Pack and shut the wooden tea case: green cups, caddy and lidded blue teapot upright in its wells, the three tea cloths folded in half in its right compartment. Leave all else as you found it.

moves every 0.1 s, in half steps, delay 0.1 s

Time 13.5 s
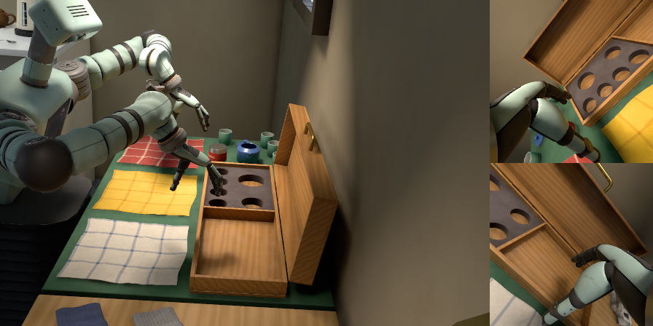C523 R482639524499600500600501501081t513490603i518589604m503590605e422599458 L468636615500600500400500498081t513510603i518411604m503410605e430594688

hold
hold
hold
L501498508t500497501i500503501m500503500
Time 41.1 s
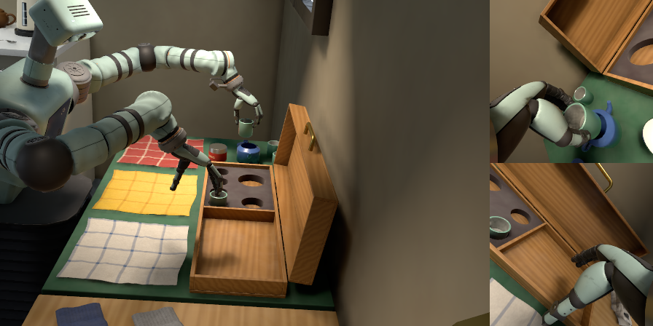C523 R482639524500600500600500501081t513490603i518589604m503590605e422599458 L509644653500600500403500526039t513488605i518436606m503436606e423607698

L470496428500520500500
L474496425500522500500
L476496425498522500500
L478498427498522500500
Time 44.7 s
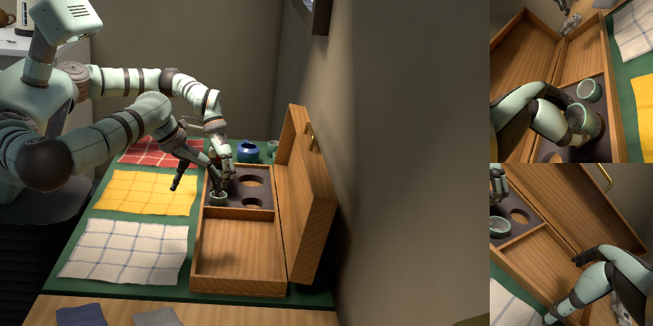C523 R482639524500600500600500501081t513490603i518589604m503590605e421599458 L494658583500600500440500580039t513488605i518436606m503436606e448619668

L498508500
L498508500
L498508502t502485498i499510498m501505499
L498508502
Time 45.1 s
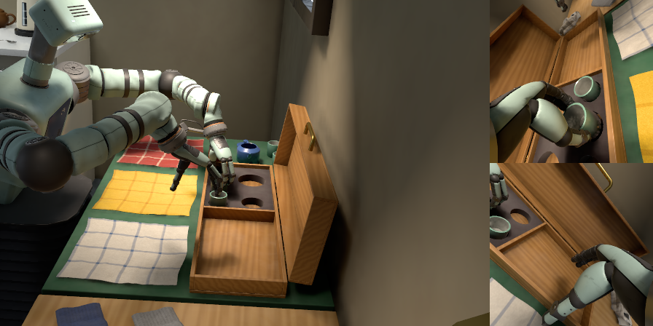C523 R482639524500600500600500501081t513490603i518589604m503590605e421599458 L494660583500600500440500580039t513488605i518436606m503436606e448620668

L498508500
L498508500
L496506501
L496506503
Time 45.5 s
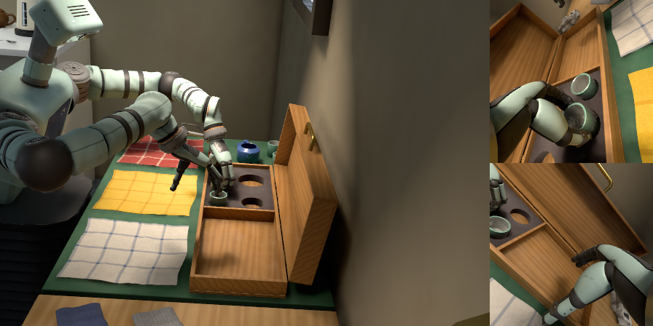C523 R482639524500600500600500501081t513490603i518589604m503590605e421599458 L494662583500600500440500580039t514488605i517436605m504437606e448622668

L498508502
L498508502
L498506500
L498502500
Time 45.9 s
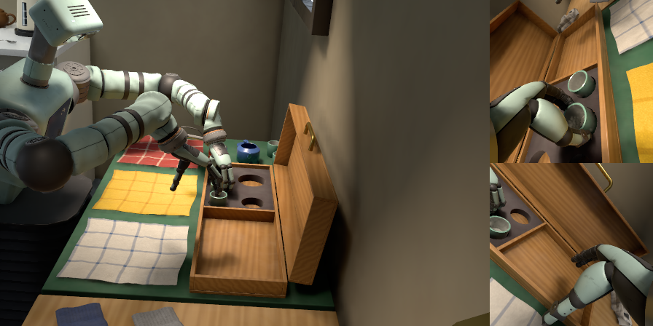C523 R482639524500600500600500501081t513490603i518589604m503590605e421599458 L494665583500600500440500580039t514488605i517436605m504437606e447623668

L498496502
hold
Lt500485498
hold
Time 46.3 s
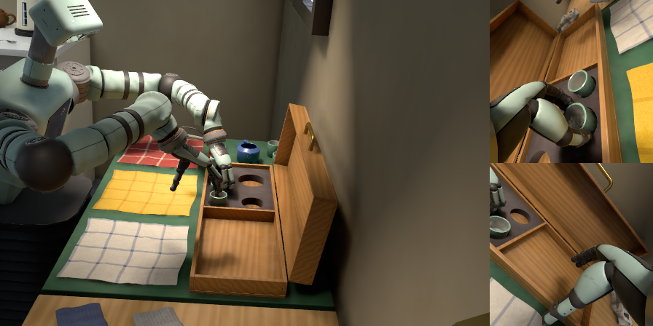C523 R482639524500600500600500501081t513490603i518589604m503590605e422599458 L494664583500600500440500580039t514488605i517436605m504437606e447623668

hold
hold
Lt500492499i500505499m500502499
Lt500499500i500501500m500501500
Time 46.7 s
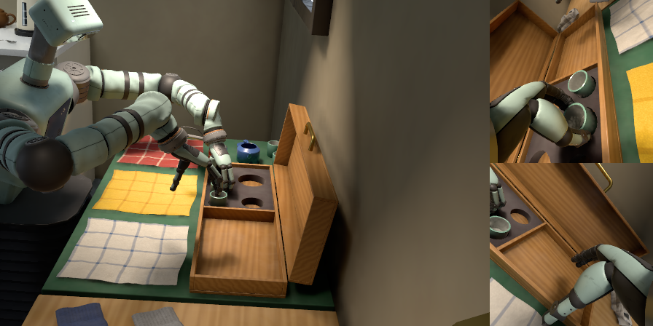C523 R482639524500600500600500501081t513490603i518589604m503590605e421599458 L494664583500600500440500580039t513488605i517436605m504437606e447623668

Lt500501500i500499500m500499500
Lt500502500i500498500m500498500
Lt500502500i500498500m500497500
Lt500502500i500497500m500497500
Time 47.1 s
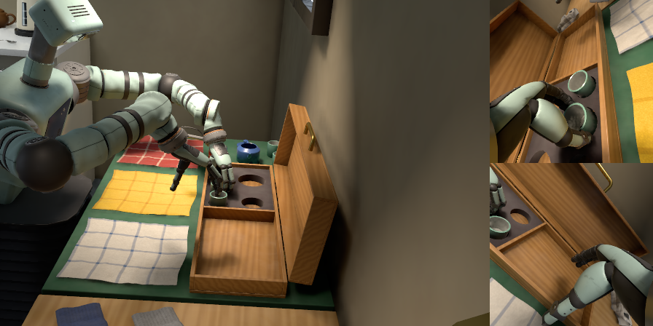C523 R482639524500600500600500501081t513490603i518589604m503590605e421599458 L494664583500600500440500580044t513490605i518434605m503435606e447623668

Lt500504500i500496500m500496500
Lt500501500i500497500m500496500
hold
hold
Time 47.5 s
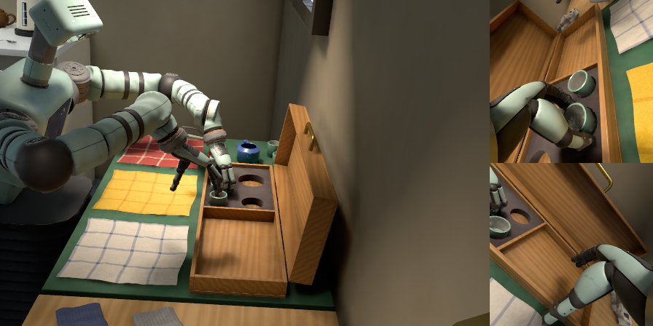C523 R482639524500600500600500501081t513490603i518589604m503590605e421599458 L494664583500600500440500580050t513493605i518430605m503430606e447623668

hold
hold
hold
hold
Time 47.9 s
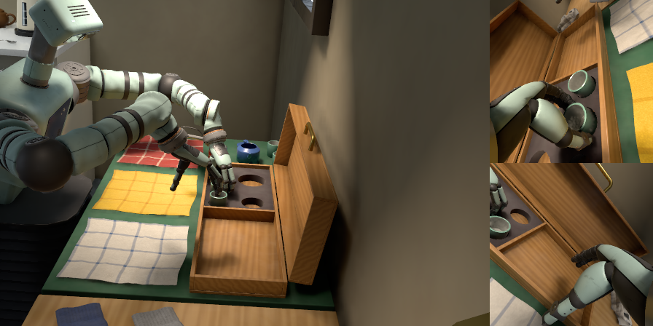C523 R482639524500600500600500501081t513490603i518589604m503590605e421599458 L494664583500600500440500580050t513492605i518430605m503430606e447623668

L496494501
L496486501
L498474500
L498464500
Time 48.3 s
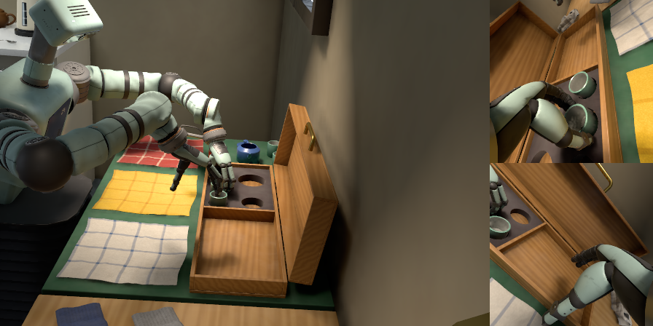C523 R482639524500600500600500501081t513490603i518589604m503590605e421599458 L494662583500600500440500580050t513492605i518430605m503430606e448621668

L498464500
L498470500
L498480500
hold
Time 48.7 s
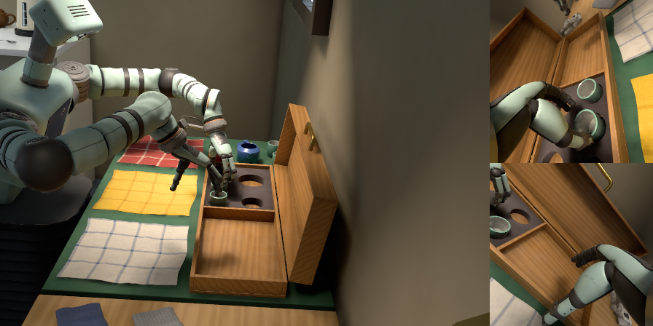C523 R482639524500600500600500501081t513490603i518589604m503590605e421599458 L494656583500600500440500580050t513492605i518430605m503430606e448618668

L498494502
hold
hold
L497492507500498500500t499505500i500494500m500495500
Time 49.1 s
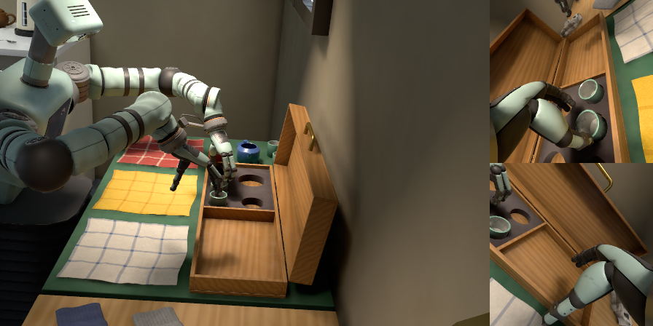C523 R482639524500600500600500501081t513490603i518589604m503590605e421599458 L494656583500600500440500580050t513492605i518430605m503430606e448618668

L499486516t499507500i500492500m500493500
L501476532500494500500
L501468546500492500500
L504466560500492498500
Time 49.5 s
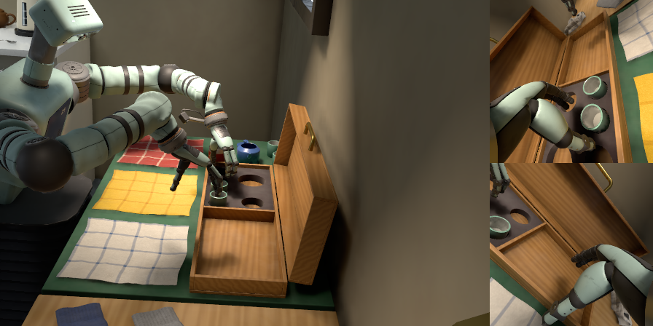C523 R482639524500600500600500501081t513490603i518589604m503590605e421599458 L494651589500600500436500577063t512499605i518423605m503423606e445615672

L507470568500490500500
L508480565500482500500
L508488560500474500500
L508492565500470500500
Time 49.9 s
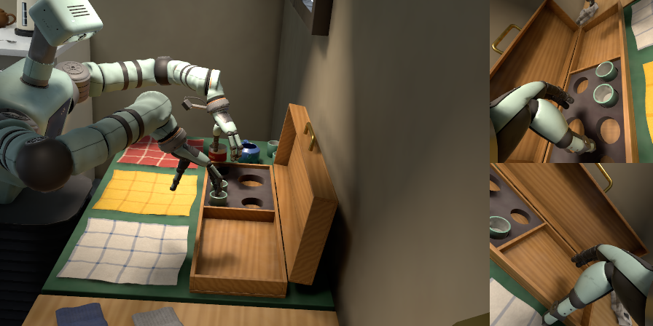C523 R482639524500600500600500501081t513490603i518589604m503590605e421599458 L496647603500600500426501568064t512499605i518422605m503423606e440611682

L512496573500470500500
L512498577500472500500
L512498577500472500500
L516498574502472500500
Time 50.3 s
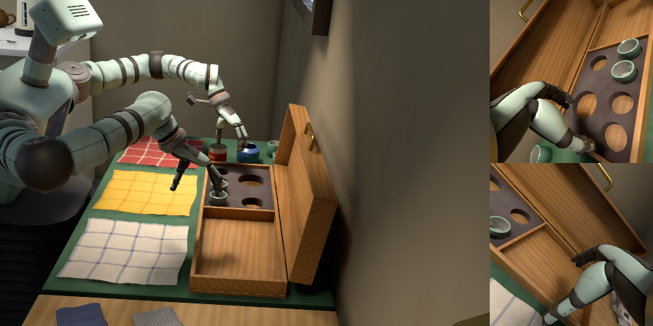C523 R482639524500600500600500501081t513490603i518589604m503590605e421599458 L499647620500600499413501550064t512499605i518422605m503423606e432609690

L520498572502470500500
L522498571500470500500
L525498569500472500500
L529500566502474500500
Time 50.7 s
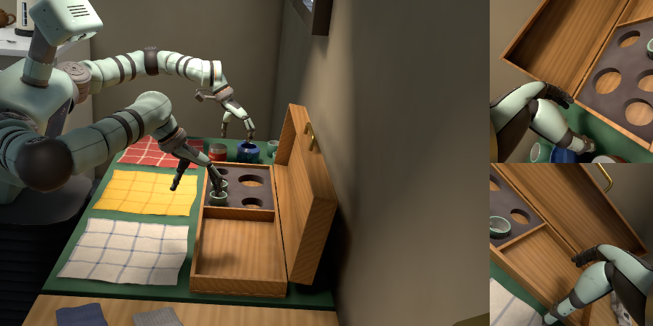C523 R482639524500600500600500501081t513490603i518589604m503590605e421599458 L504647636500600499404500529064t512499605i518422605m503423606e427608694

L533500566502476500500
L539500565500480500500
L542502562500482500500
L548502557502482500500
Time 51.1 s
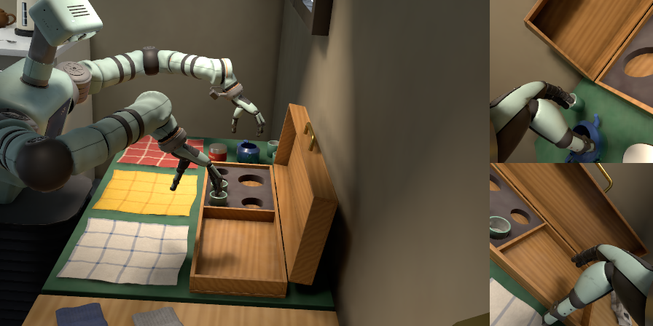C523 R482639524500600500600500501081t513490603i518589604m503590605e422599458 L513648651500600499401500513064t512499605i518422605m503423606e427609694

L551502555502482498500
L553502552500482498500
L553504552500482500500
L555506550502480498500
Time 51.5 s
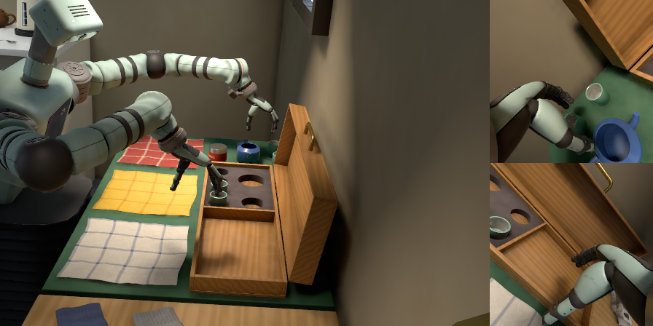C523 R482639524500600500600500501081t513490603i518589604m503590605e421599458 L525649663499600499400499499064t512499605i518422605m503423606e433611690

L552510546502480498500
L540530536502486498500
L526550524502494498500
L512556512
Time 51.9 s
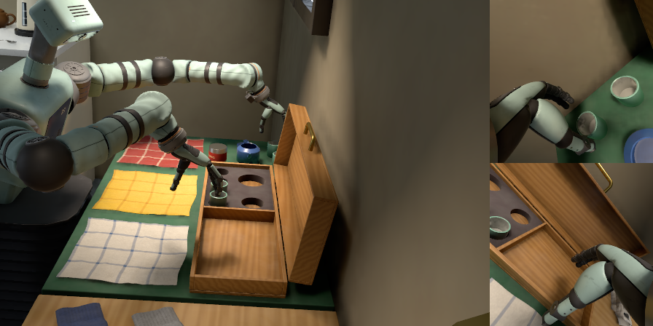C523 R482639524500600500600500501081t513490603i518589604m503590605e421599458 L535657672500600499401500488064t512499605i518422605m503423606e438616683

L503554504e508522489
L498538500
L497522496
L497508496500498500500
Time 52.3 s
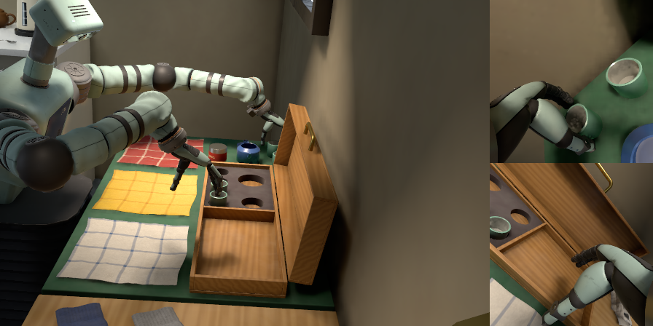C523 R482639524500600500600500501081t513490603i518589604m503590605e421599458 L535666673500600500401500488064t512499605i518422605m503423606e439619683

hold
hold
hold
hold
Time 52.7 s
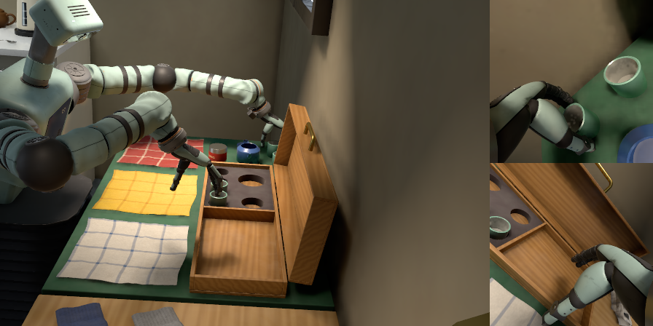C523 R482639524500600500600500501081t513490603i518589604m503590605e421599458 L536667672500600500401500487064t512499605i518422605m503423606e439619683

L496496499
hold
L496496499
hold
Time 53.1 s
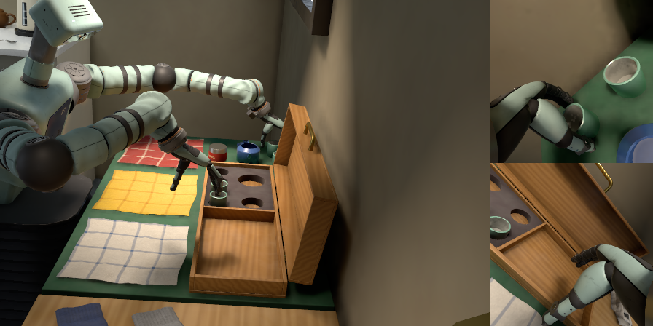C523 R482639524500600500600500501081t513490603i518589604m503590605e421599458 L535667672500600500401500487064t512499605i518422605m503423606e439619683

hold
Lt501498500i500503500m500503500
Lt501496500i500505500m500505500
hold
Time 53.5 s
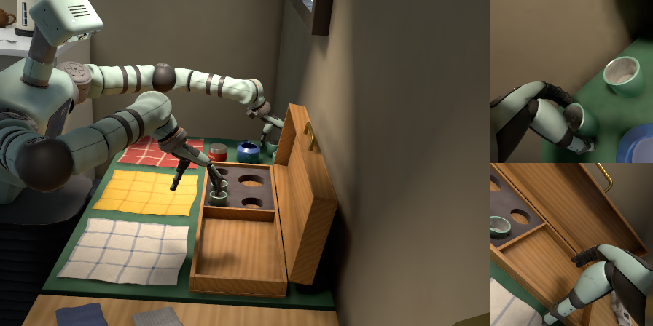C523 R482639524500600500600500501081t513490603i518589604m503590605e421599458 L535667672500600500401500487060t513498605i518425605m503425606e439619683

Lt500496500i500505500m500505500
Lt500496500i500505500m500505500
Lt500496500i500505500m500505500
Lt500496500i500505500m500505500
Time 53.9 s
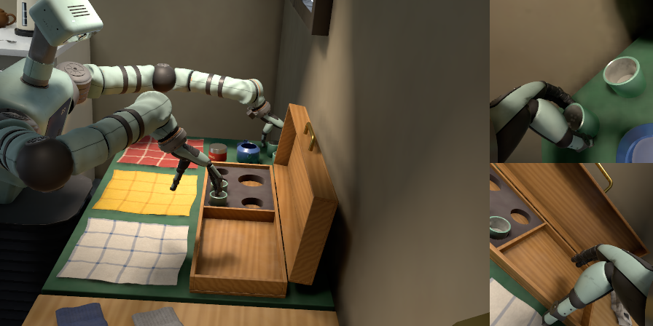C523 R482639524500600500600500501081t513490603i518589604m503590605e421599458 L535667672500600500401500487050t513493605i518431605m503431606e439619683

Lt500496500i500505500m500506500
Lt500496500i500505500m500506500
Lt500496500i500505500m500500499
Lt500501500i500505500
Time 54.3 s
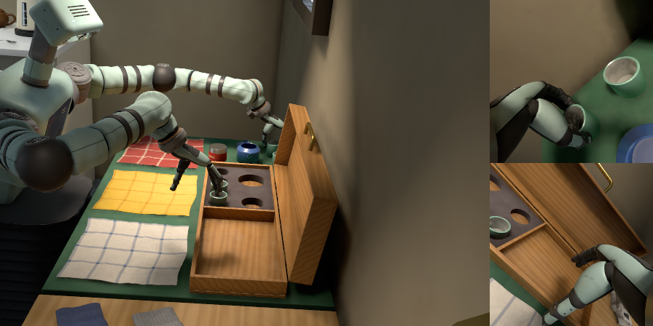C523 R482639524500600500600500501081t513490603i518589604m503590605e421599458 L535667672500600500401500487042t513490605i518436605m503436606e439619683

Lt500499500i500501500m500502500
Lt500494499i500503499m500505499
Lt501487499i500506499m500506500
Lt501485498i500508499m500505499
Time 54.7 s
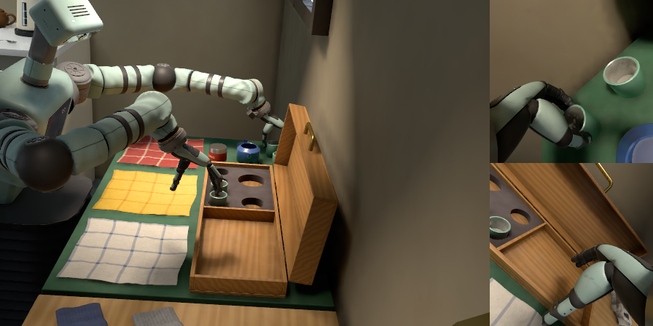C523 R482639524500600500600500501081t513490603i518589604m503590605e421599458 L535667672500600500401500488040t513489605i518437605m503437605e439619683

Li500508499m500505499
Lt500485498i500509498m500507498
hold
hold
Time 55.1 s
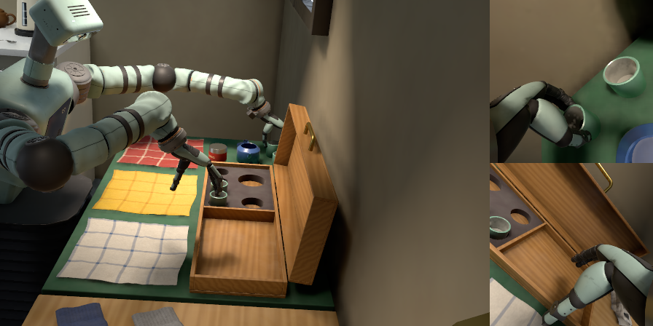C523 R482639524500600500600500501081t513490603i518589604m503590605e421599458 L535667672500600500401500488039t513489605i518438605m503437605e439619683

hold
L496488499
L496476499
L498460500
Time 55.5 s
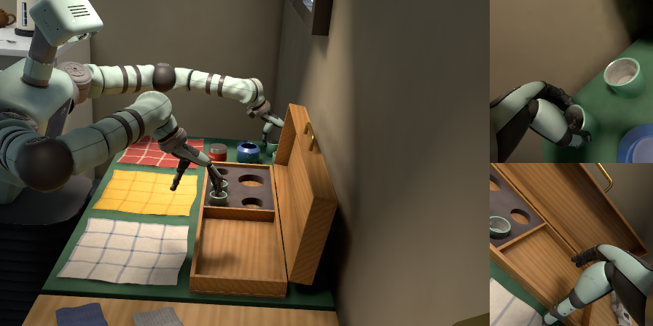C523 R482639524500600500600500501081t513490603i518589604m503590605e421599458 L535665672500600500401500488039t513489605i518438605m503437605e438618683

L496444499
L493430497
L489426494500502500500
L477434481500508500500
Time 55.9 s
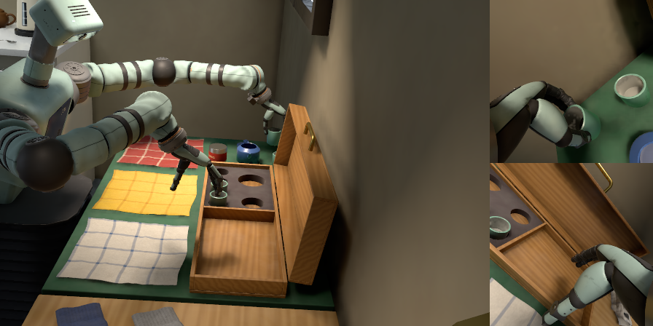C523 R482639524500600500600500501081t513490603i518589604m503590605e421599458 L534651672500600500401500488039t513489605i518438605m503437605e438612684

L465450471500512500500
L453468461500518500500
L446484454500524500500
L441494451500526500500
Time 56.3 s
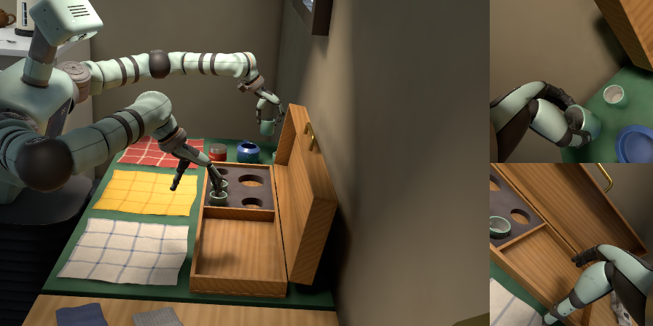C523 R482639524500600500600500501081t513490603i518589604m503590605e421599458 L525644663501600500400501502039t513489605i518438605m503437605e432609690

L441496449500526502500
L442498444498526502500
L446498442498524500500
L450498439500524500500e493494505
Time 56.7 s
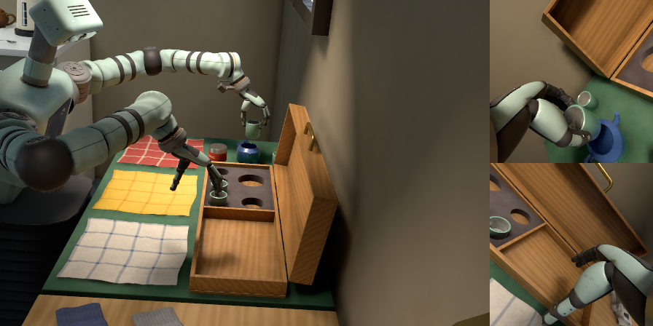C523 R482639524500600500600500501081t513490603i518589604m503590605e421599458 L513644651501600500402501520039t513489605i518438605m503437605e427608695

L453498437500524502500
L458498438498526502500t502485498i499509499
L464498437498528502500
L467498434498530500500
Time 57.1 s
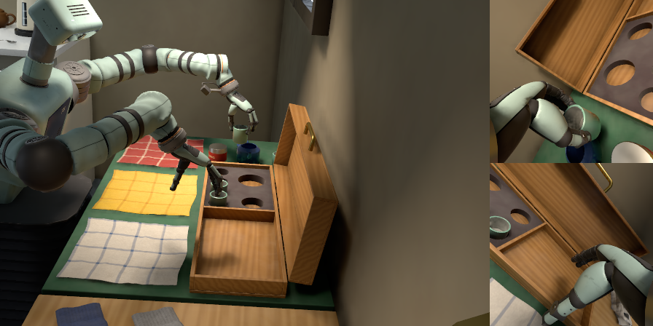C523 R482639524500600500600500501081t513490603i518589604m503590605e421599458 L505644637500600500408500539039t513489605i518438605m503437605e427608695

L469498432500530500500
L471498432500528500500
L474496429498528500500
L476496427498528500500
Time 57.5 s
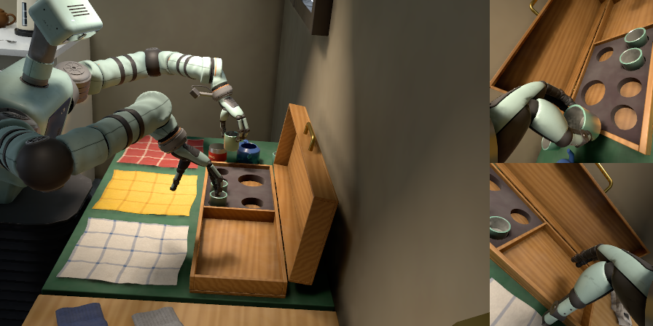C523 R482639524500600500600500501081t513490603i518589604m503590605e421599458 L499644622500600500419500559039t514489605i518438606m503437605e431609691

L476498427500528500500
L476498429500528500500
L479500432500528500500
L481510444500524500500t500485498m501506499
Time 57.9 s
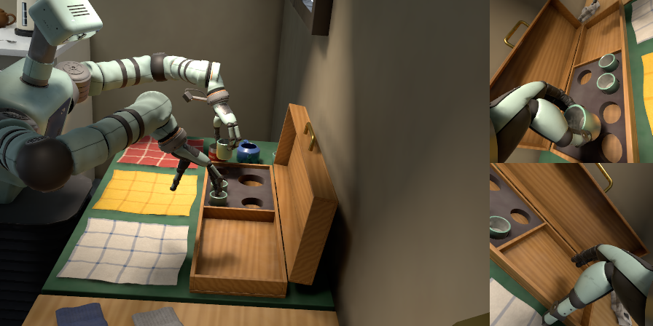C523 R482639524500600500600500501081t513490603i518589604m503590605e421599458 L494645606500600501434500575039t514489605i518438606m503437605e438611684

L485524458498516500500
L490538475498508500500
L494546491
L496536499
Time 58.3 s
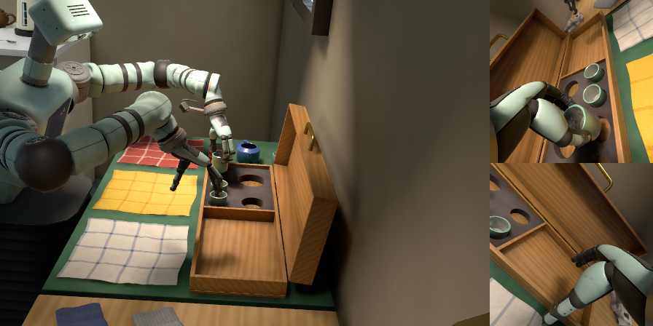C523 R482639524500600500600500501081t513490603i518589604m503590605e421599458 L492653599500600500440500580039t514489605i518438606m504437606e440617681

L496522501
L498508500
hold
hold
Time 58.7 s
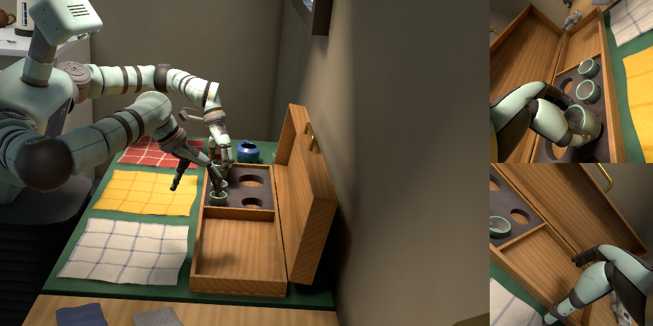C523 R482639524500600500600500501081t513490603i518589604m503590605e421599458 L492656599500600500440500580039t514489605i518438606m504437606e440619681

hold
hold
L498498502
L499498504
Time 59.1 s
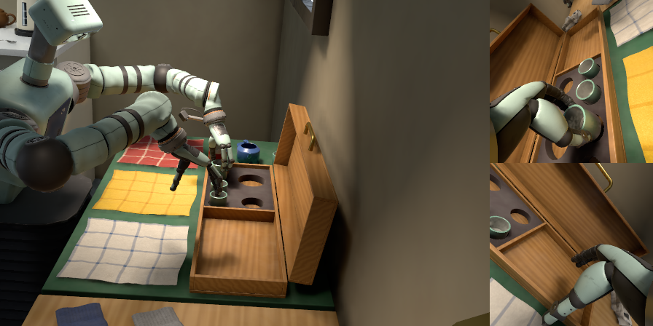C523 R482639524500600500600500501081t513490603i518589604m503590605e421599458 L492657599500600500440500580039t514489605i518438606m504437606e440619681

hold
hold
hold
L500498500
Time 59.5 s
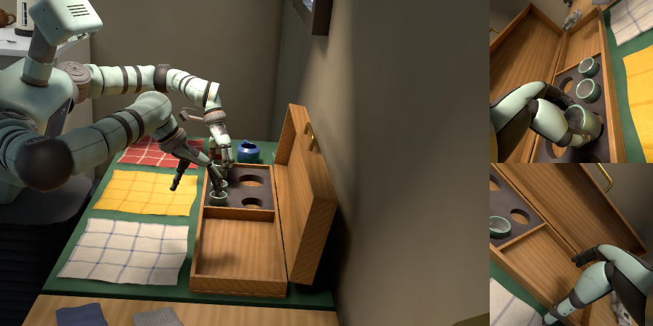C523 R482639524500600500600500501081t513490603i518589604m503590605e421599458 L492657600500600500440500580039t514489605i518438606m504437606e440619681

L500500498t499485498
L500502498
L500506500
L500508500
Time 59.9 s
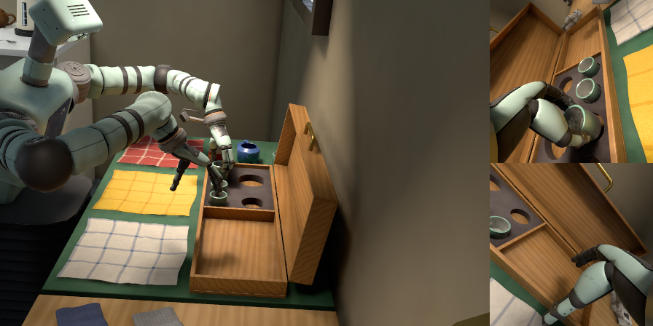C523 R482639524500600500600500501081t513490603i518589604m503590605e421599458 L493658599500600500440500580039t512489605i518438606m504437606e440620680

L500506500
L498506500
L498508500
L498508500
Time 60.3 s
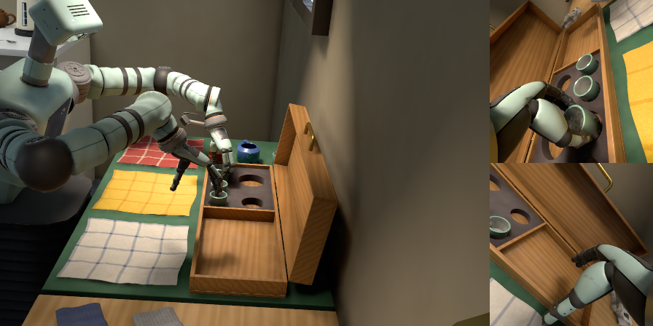C523 R482639524500600500600500501081t513490603i518589604m503590605e421599458 L493660599500600500440500580039t512489605i518438606m504437606e440621680

L498508500
L498508500
L498508500
L496506501t502485498m500507498
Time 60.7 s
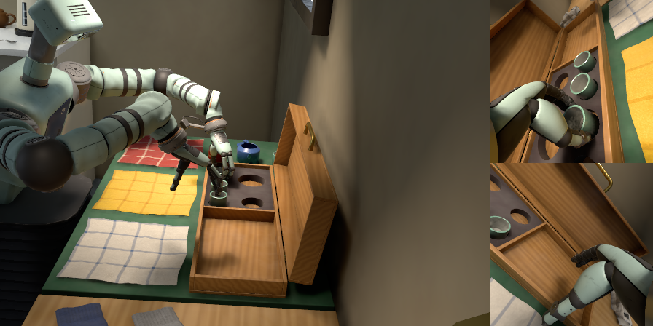C523 R482639524500600500600500501081t513490603i518589604m503590605e421599458 L493663599500600500440500580039t512489605i518438606m504437606e440623680

L496506501
L498506500
L498504500
L498502500
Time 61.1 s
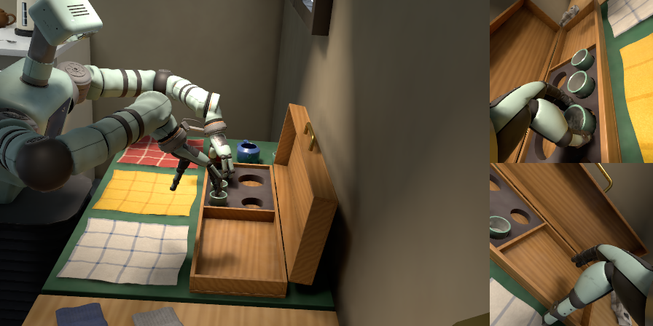C523 R482639524500600500600500501081t513490603i518589604m503590605e421599458 L493664599500600500440500580039t513489605i518438606m503437605e440623680

hold
hold
L498498500
hold
